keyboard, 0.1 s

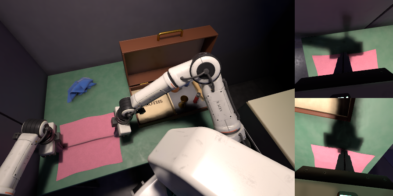R -161 745 246, -32 94 -10, 29 0 -96, 2. L -434 748 172, -17 98 -5, -28 0 96, 2. Base. Camera 1584, 0 85 53, 100 1 0

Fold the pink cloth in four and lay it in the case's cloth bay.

R> d2 r11 k1 z2 L> d1 r11 x1
